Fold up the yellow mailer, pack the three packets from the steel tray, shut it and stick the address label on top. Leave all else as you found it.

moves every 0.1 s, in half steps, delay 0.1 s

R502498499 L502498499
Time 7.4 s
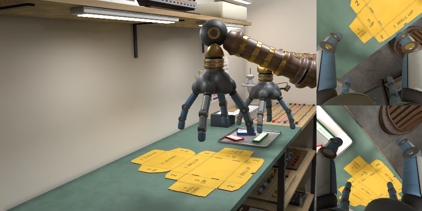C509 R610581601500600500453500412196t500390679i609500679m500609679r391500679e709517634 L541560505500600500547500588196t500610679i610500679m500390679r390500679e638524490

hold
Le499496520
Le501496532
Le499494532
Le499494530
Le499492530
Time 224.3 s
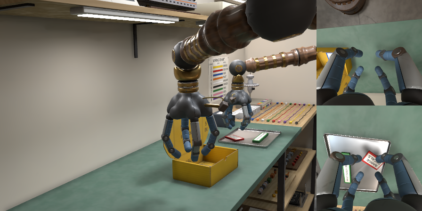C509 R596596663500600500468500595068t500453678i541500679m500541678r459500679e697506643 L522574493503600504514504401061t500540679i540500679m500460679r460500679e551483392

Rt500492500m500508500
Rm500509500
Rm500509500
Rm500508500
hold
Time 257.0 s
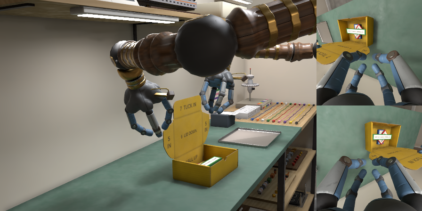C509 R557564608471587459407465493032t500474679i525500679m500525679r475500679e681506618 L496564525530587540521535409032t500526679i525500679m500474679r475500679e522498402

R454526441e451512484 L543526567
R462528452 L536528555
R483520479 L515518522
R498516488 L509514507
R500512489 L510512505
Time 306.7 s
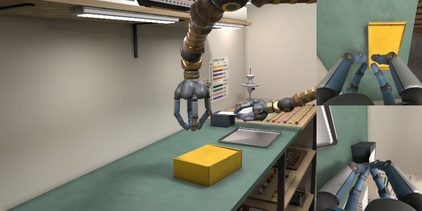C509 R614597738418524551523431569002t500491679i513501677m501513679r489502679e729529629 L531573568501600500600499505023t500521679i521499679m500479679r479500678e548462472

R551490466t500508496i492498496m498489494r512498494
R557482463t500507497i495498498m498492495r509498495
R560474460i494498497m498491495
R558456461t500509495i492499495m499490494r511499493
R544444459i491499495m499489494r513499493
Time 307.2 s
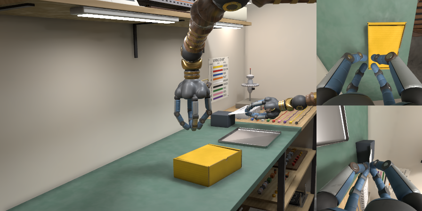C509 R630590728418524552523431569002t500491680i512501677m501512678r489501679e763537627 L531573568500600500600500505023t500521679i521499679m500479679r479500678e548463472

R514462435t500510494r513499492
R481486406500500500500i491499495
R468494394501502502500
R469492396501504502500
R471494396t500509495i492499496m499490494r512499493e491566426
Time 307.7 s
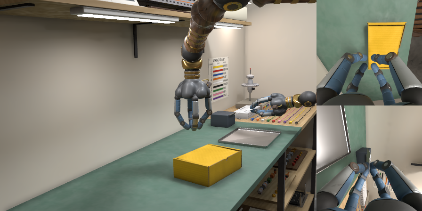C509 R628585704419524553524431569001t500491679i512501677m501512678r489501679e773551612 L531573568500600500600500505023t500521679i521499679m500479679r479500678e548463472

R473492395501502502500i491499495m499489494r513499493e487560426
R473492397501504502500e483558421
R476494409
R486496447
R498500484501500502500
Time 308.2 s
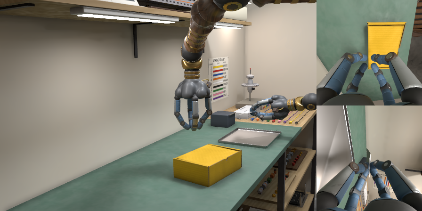C509 R621583680420524555526431568001t500491679i512501677m501512679r489501679e770564594 L531573568500600500600500505023t500521679i521499679m500479679r479500678e548463472

Ri492499496m499490494r512499493
R503500501t500507496i494499497m499492496r509499495
hold
hold
hold
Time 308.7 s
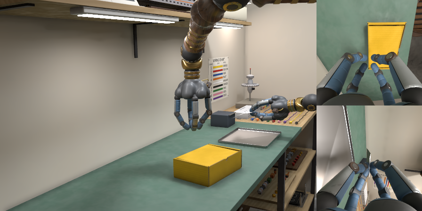C509 R621584680420523555527431567002t500491679i512501677m501512679r489501679e770565593 L531573568500600500600500505023t500521679i521499679m500479679r479500678e549463472

R504496499
hold
R504498499
hold
hold
R496498472
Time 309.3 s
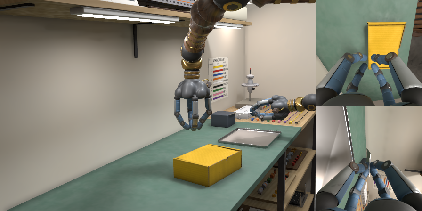C509 R621583680420523555527431567002t500491679i512501677m501512679r489501679e770565593 L531573568500600500600500505023t500521679i521499679m500479679r479500678e548463472

R483496427500502500500
R475494400500504500500m499491495r510499494
R473492395501504502500e464542405
R473492395501504502500t500508495i492498496m499490494r511499493e464536405
R473494397500504500500t500509495i491498495m499489494r513499493e464530405
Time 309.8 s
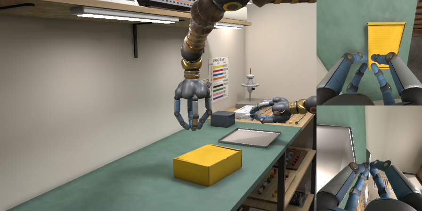C509 R615582658421523557528431567002t500491679i512501677m501512679r489501679e766573576 L531572568500600500600500505023t500521679i521499679m500479679r479500678e549463472

R474494399500504500500e467522414
R474494399501504502500t500510495m499489494e477514434
R476494398501504502500
R475494396r513499492e493504481
R475494394500502500500e490502491
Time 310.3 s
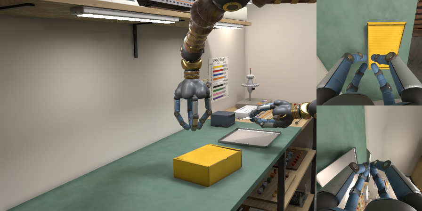C509 R607581630423522560531431565001t500491680i512501677m501512679r489501679e760578556 L531573568501600500600499505023t500521679i521499679m500479679r479500678e549463473

R473494397500504500500t500508495i492499496m499490495r511499494e482502487
R473494397500504500500i493499496m499492495r510499494e476502488
R473496397t500507496i494499497m499492496r509499495
R474496399501504502500
R476494398
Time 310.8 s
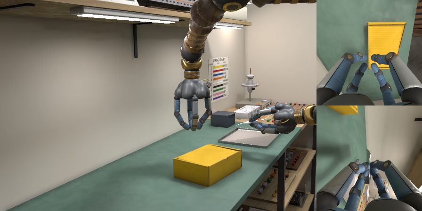C509 R598579599425521563534431564002t500491679i512501677m501512679r489501679e755579552 L531573568500600500600500505023t500521679i521499679m500479679r479500678e549463473

R475494396500502500500m499491495r510499494
R473494397500504500500
R474492399
R474492399500502500500
R459496415500502500500
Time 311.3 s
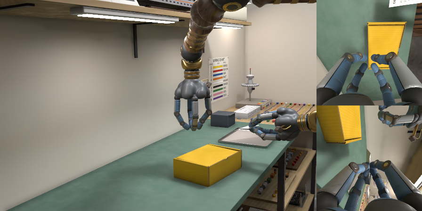C509 R591578573427521565536431563002t500491679i512501677m501512679r489501679e747579541 L531573568500600500600500505023t500521679i521499679m500479679r479500678e549463473

R439500440e435484392
R425504456e426476389
R422506459t500508496i493498496r511499494e422468403
R422502463499500498500t500509495i491498495m499490494r512499493e418462420
R421500462i490498494m499489493r513499492e417456429
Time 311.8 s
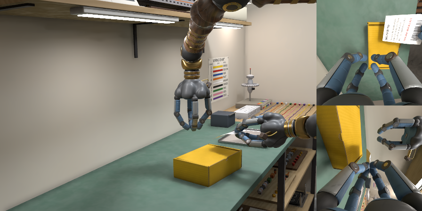C509 R570579557428522566536431562001t500491680i512501677m501512679r489501679e725572511 L531573568500600500600500505023t500521679i521499679m500479679r479500678e549463473

R422500463e417448429
R422502463498498501500
R442502471m499489494
R477500490
hold
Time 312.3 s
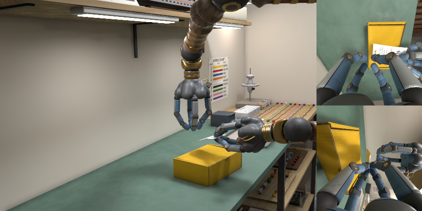C509 R552580548428522566536431563001t500491679i512501677m501512678r489501679e708561499 L531573568500600500600500505023t500521679i521499679m500479679r479500678e549463473

Rt500507496i494498497m499493496r509499495
hold
hold
hold
R503500501
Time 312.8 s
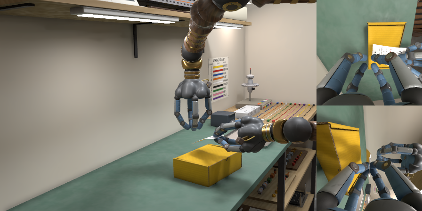C509 R553580549427522565535431563002t500491679i512501677m501512678r489501679e709562500 L531573568500600500600500505023t500521679i521499679m500479679r479500678e549463473

hold
hold
hold
hold
R503510501499500498500 L512512491
R501520502497500497500 L520526484
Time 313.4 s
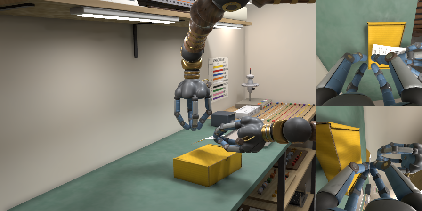C509 R552581549428523565535431563002t500491679i512501677m501512678r489501679e708561500 L532574567500600500600500505023t500521679i521499679m500479679r479500678e548463472

R503522501493500494500 L521532483
R504516499493500492500 L518530487
R504508499 L512518493
R504502499497500499500
hold
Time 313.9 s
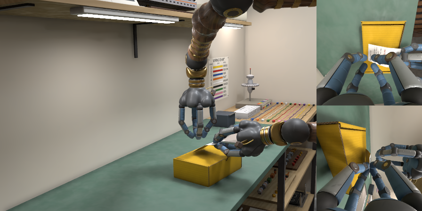C509 R552586549429529564532432566002t500491679i512501677m501512678r489501679e708561499 L535580565500600500600500505023t500521679i521499679m500479679r479500678e548467471

hold
hold
L502498499
R503496501
R504494500
hold
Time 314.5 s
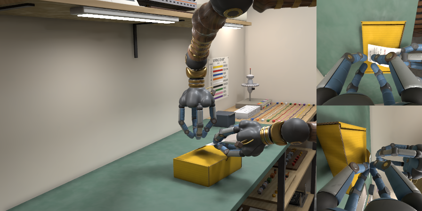C509 R552585549429529564532432566002t500491679i512501677m501512678r489501679e707561498 L535580565500600500600500505023t500521679i521499679m500479679r479500678e548467471

hold
R502498499
hold
R502496499499500498500t500503498i497499498m499496498r505499497
Rt500501500i499500500m500499500r501500500 L504500499
R504496499497500499500t500499500i501500500m500501500r499500500 L506500498
R504496500497500497500t500498500i502500500m500502500r498500500 L506500498
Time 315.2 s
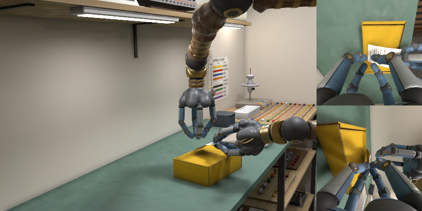C509 R552585549429530564531432567003t500490680i513501678m501513679r488501679e707560498 L535581565500600500600500505023t500521679i521499679m500479679r479500678e548467470

Rt500497500i502500500m500502500r497500500 L504500499
R503496501499500498500t500497500i503500500m500503500r497501500 L506502498
R503498501497500497500t500486501i509500500m500508500r491500500 L506502498
R503496501t500484501i509499501m500508500 L504502499
R504502499496500495500t500485500i506499501m499505500r491501501 L507506495
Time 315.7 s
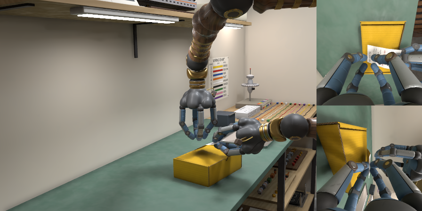C509 R552585549430534563529433568014t500485678i519501677m501518678r487497677e706559496 L535581564500600500600500505023t500521679i521499679m500479679r479500678e548467470

R506510498492500490500t500487501i502499501r490505503 L514516491
R507514495489500487500i499500501r488505504e488488492 L515522488e499510498
R509516495489500487500t500497502i498500499m500497499r496506503e483486489 L515524488
R507512497489500489500t500503501i493500496m500493496r502506500e483486489 L514522491
R504506499493500492500t500510497i490500494m500489494r512502495 L512518493
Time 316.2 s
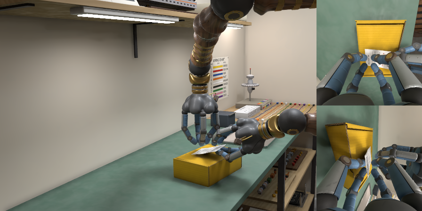C509 R553589548434545559523437574026t500475678i521500678m500520678r480499678e704557494 L538587562500600500600500505023t500521679i521499679m500479679r479500678e548470469

R503502501496500495500r510500495 L509512495
R503500501497500497500t500503499i497500499m500497499r504500498 L509510495
Ri501500501r501500500 L509512495
R503498501501500502500i501500501 L507514495
Rm500498499 L506514498
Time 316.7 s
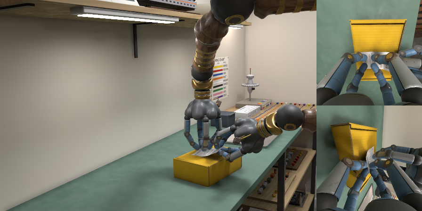C509 R553590548435549558521439576012t500482676i514500674m500514675r488500675e703556493 L540591560500600500600500505023t500521679i521499679m500479679r479500678e548472469

Rt500500501i501500501m500499500r500501500 L504510500
Rt500497502i504500502m500503502r497501501 L502506499
Ri504500502 L502506499t500501501
Rt500498502r499502501 L502510499i500501500
Rt500498501r499502501 L501512497
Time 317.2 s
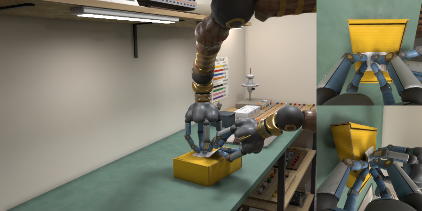C509 R553590548435549558521438576014t500482677i517500676m500516676r486498676e703556493 L540594560501600500600499505021t500519678i520500679m500479678r479500678e548474469

Ri502500501m500502501r499503501 L501512497t500503502m500500501
Rt500497501
Ri502500501m500502501r498503501 Lr500500501
Rt500498501i501500501r498502501 Lt500503502i502500501m501499501
Ri501500501m500501501 Lt500504502
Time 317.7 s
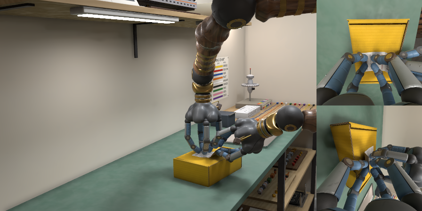C509 R553590548435549558521438576017t500481677i519500677m500518677r486498677e703556493 L540594560501600500600499505020t500519678i520501678m500480678r479500679e548474469

Ri501500501m500501501r498501501 Li502499501
hold
Rt500499501i501500501m500503501r494501501 Lm501498502r499500500
Lt500504502i502498502m501497502
hold
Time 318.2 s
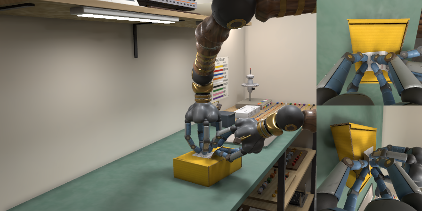C509 R553590548435549558521438576022t500479679i521500679m500520679r481500678e703556493 L540594560500600500600500505020t500520679i520501678m500481678r480500679e548474469

Li503498502
Lt500504502m501496502
R501498502
hold
R503500501 Lt500505502i504497502m501495502
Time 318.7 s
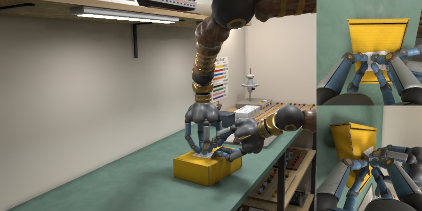C509 R553590548435549558521438576024t500478679i522500679m500521679r478500679e703556493 L540594560500600501600500505020t500520679i520501678m500481678r479500679e548474469

hold
R502498499
R502492499504500505500 Lm501495503
R504488499507500508500
R504488499507500508500 Li505497503m502494503
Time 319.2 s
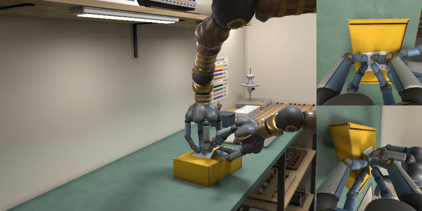C509 R553589548433545559523437574024t500478679i522500679m500521679r478500679e704557494 L540594560500600501600500505021t500520679i520501678m500480678r479500679e548474469

R503486497507500508500 Lt500505502
R504486499507500506500 Li505496503
R502488499504500505500
R502490499504500505500 Lm502494503
R504490499 Lt500504502i506496503
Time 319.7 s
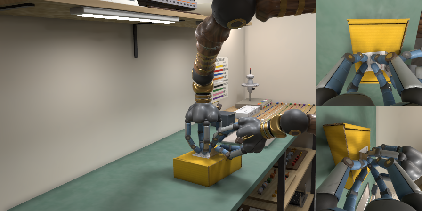C509 R553585548431538561527435571024t500478679i522500679m500521679r478500679e706558495 L540594560500600501600500505022t500521679i520500679m500480678r479500679e548474469

R504490499503500503500 Lm502493503
R504488499504500505500
R509482495505500507500
R517474487507500508500
R540474465 Li507496503m502493504
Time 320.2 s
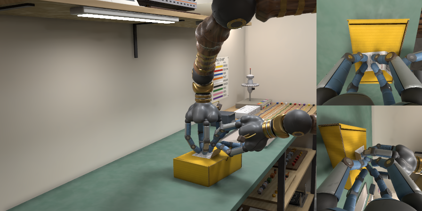C509 R555581546429532563530433568024t500478679i522500679m500521679r478500679e710560495 L540594560500600501600500505022t500521679i520500679m500480678r479500679e548474469

R559480452e554524501 Lt500503502
R542488465
R515496490501502502500
Li506498503
Lm501492503
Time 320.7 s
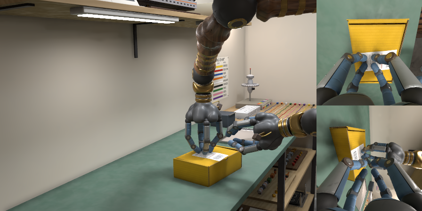C509 R563578539429530563531433567024t500478679i522500679m500521679r478500679e717564496 L540594560500600500600500505022t500521679i521499679m500480679r479500679e548474469

hold
Li506499503
R523494509499500498500t500495500i505500500m500505500r495500500 L501500497t500502501
R556488524496500495500t500489500i511500500m500511500r490500500 L500480496e499482498
R581484533493500494500t500485500i516500500m500516500r485500500 L516468485t500500499i505500502m500494503
R590480534493500494500t500483500i518500500m500518500r482500500e561536547 L543474466t500498499i498501499m499502499
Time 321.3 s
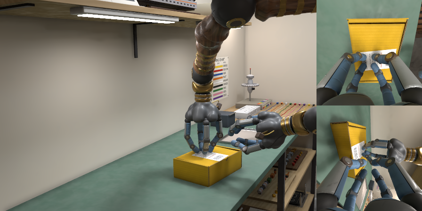C509 R571577543430534562529433569038t500471679i528500679m500528679r472500679e726568500 L539591559500600500600500505031t500523680i526498681m501473681r479500679e548470467

R591480536495500493500t500487500i514500500m500514500r486500500e556536558 L549494460t500498499i495502498m499506498
R588482535495502493500e552532568 L534514470500498500500m499506497
R566488528495502493500 L518522485i497501498
R530496516 L507518495
L500510500m500501500
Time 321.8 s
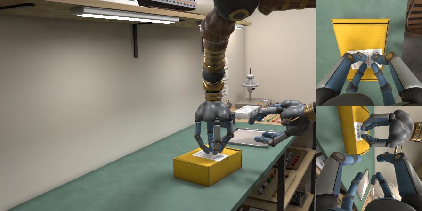C509 R591573551431540560525435572070t500455679i544500679m500544679r456500679e739576516 L548593552500600500600500506023t500521679i521500679m500478679r479500679e548471462

L502508499
L504506499
L506508500
L506508500
Li500500501m499499501
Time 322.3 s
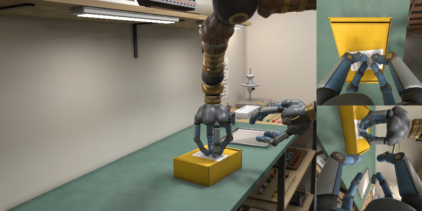C509 R591573551432541561525435572070t500455679i545500679m500544679r456500679e739576516 L548594552500600500600500506021t500521679i520500678m501480678r479500679e548472462

hold
hold
L506508498i502501501
hold
Lm500498501
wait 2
L506482498t500507500i509501501m500491501r494500500
L504456494t500514500i517501501m500484501r486500500e499470492
